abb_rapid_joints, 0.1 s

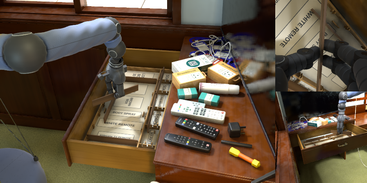R joints 105 35 -115 99 -66 19 41, 775 -156 833, -10 17 -98, -37 91 20, 0, tips 0 -11 175, 15 9 177, -15 9 177. Torso joints 595. Base. Camera 808 -1457 1823, 4 79 -61, 99 -10 -7
MoveAbsJ [105.2,35.2,-115.0,98.7,-65.8,19.1,41.3], vmax, fine, tool0;
g_MoveTo 0.0;
Set_thumb [0.0,-10.7,175.0];
Set_index [15.2,8.7,177.2];
Set_middle [-15.2,8.7,177.0];
Set_torso [594.6];
Set_base [0.0,0.0,0.0];

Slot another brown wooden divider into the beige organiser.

MoveAbsJ [105.6,37.6,-114.1,100.8,-66.9,16.6,49.9], vmax, fine, tool0;
Set_thumb [0.0,25.1,151.3];
Set_index [15.2,-21.2,160.1];
Set_middle [-15.2,-19.4,161.0];
